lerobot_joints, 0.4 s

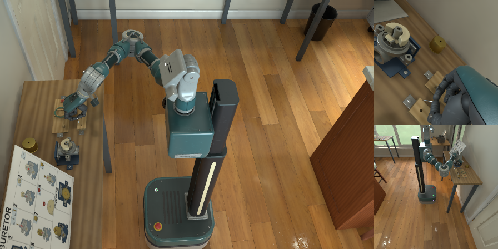R joints 79 61 -71 126 67 -77 50, 479 -135 923, -6 2 -100, 96 28 -5, 0, tips 17 37 106, 19 52 108, 7 44 69, -10 41 61, -21 40 56. Torso joints 589. Base. Camera 217 815 2193, -13 -58 -81, -99 9 9
{"j1.pos": 79.3, "j2.pos": 61.1, "j3.pos": -70.8, "j4.pos": 126.4, "j5.pos": 66.9, "j6.pos": -76.9, "j7.pos": 49.6, "grip.pos": 0, "thumb_x.pos": 17.3, "thumb_y.pos": 37.1, "thumb_z.pos": 106.1, "index_x.pos": 19.0, "index_y.pos": 52.2, "index_z.pos": 107.7, "middle_x.pos": 6.6, "middle_y.pos": 43.5, "middle_z.pos": 68.7, "ring_x.pos": -9.8, "ring_y.pos": 40.8, "ring_z.pos": 61.3, "little_x.pos": -21.3, "little_y.pos": 40.2, "little_z.pos": 55.5, "t1.pos": 589.4, "forward.pos": 0.0, "left.pos": 0.0, "turn_left.pos": 0.0}

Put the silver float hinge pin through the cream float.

{"j1.pos": 76.0, "j2.pos": 60.2, "j3.pos": -67.5, "j4.pos": 122.4, "j5.pos": 75.0, "j6.pos": -71.4, "j7.pos": 58.4, "grip.pos": 0, "thumb_x.pos": 17.4, "thumb_y.pos": 39.6, "thumb_z.pos": 104.6, "index_x.pos": 19.3, "index_y.pos": 49.6, "index_z.pos": 106.2, "middle_x.pos": 6.5, "middle_y.pos": 43.5, "middle_z.pos": 68.6, "ring_x.pos": -9.9, "ring_y.pos": 40.6, "ring_z.pos": 61.3, "little_x.pos": -20.9, "little_y.pos": 40.2, "little_z.pos": 55.5, "t1.pos": 589.4, "forward.pos": 0.0, "left.pos": 0.0, "turn_left.pos": 0.0}
